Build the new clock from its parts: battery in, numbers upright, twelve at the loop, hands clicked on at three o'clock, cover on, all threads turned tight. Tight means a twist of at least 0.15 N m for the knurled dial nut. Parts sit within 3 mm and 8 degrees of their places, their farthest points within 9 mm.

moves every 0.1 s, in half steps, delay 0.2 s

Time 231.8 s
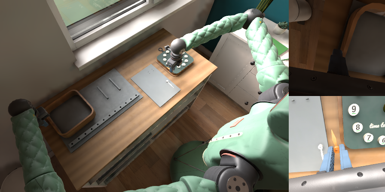C561 R546725424500600500576500565014e664662469 L362722321500600500571500570000e441657221

R525492575501594498500e532494497
R523492574501594498500
R523496574502596501500
R521498569502592501500
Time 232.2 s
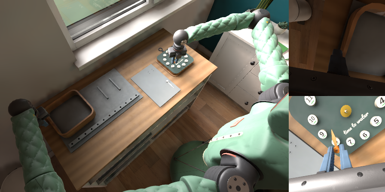C561 R551723440501600500600499502014e674661468 L362722320500600500571500570000e441657221

R522504563500592500500
R519510555500588500500e510502498
R513516539500570500500e504506500
R507514519502546501500e493506501
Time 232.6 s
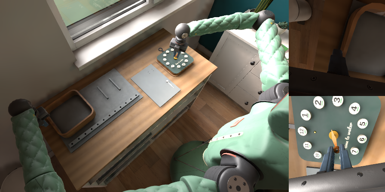C561 R555725453500600500580500440014e681662467 L362723321500600500571500570000e441657221

R504510506502524501500
hold
hold
hold
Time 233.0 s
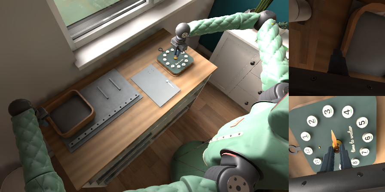C561 R556727456500600501566501424014e682663467 L362723321500600500571500570000e441657221

R503502497
R503506497
R503510497
R503512499
R503510499
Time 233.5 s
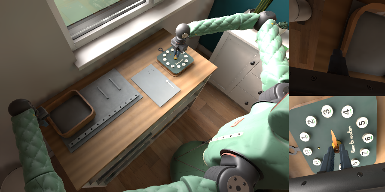C561 R556729455500600501566500425014e682663467 L362722321500600500571500570000e441657221

R502508501
hold
hold
R503498499
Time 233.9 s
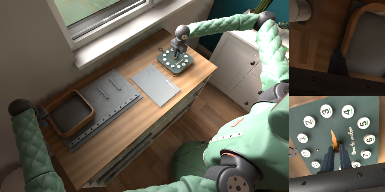C561 R556731455500600500566500425014e682664467 L362722321500600500571500570000e441657221

hold
R503500499
R503506499
R503512499
R503516499
R503514499
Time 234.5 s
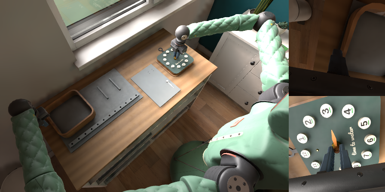C561 R556732455500600501566501425014e682665467 L362723321500600500571500570000e441657221

R503514499
R503512499498498499500
R503502499
R503492499
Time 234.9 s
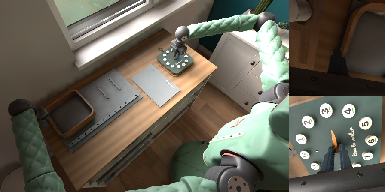C561 R556733455500600501566501425014e681665467 L362722320500600500571500570000e441657221

R503490499
hold
hold
hold
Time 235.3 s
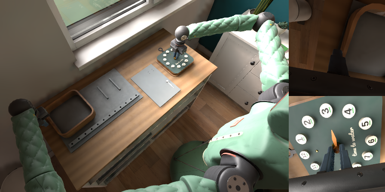C561 R556732455500600500566500425014e682665467 L362723321500600500571500570000e441657221

hold
hold
R503498499
R503500499500500500512
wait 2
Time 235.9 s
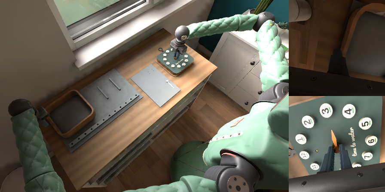C561 R556732455500600500566500425014e682665467 L362722321500600500571500570000e441657221

hold
hold
R502500501
hold
hold
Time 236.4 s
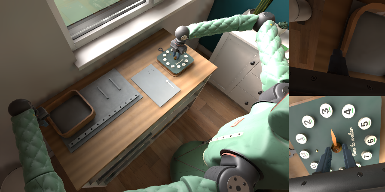C561 R556732455500600500566500425026e682665467 L362722321500600500571500570000e441657221

hold
R502484496500492500504
R500470491500480500500
R492464470500458500500
R483468446500438500500e464488506
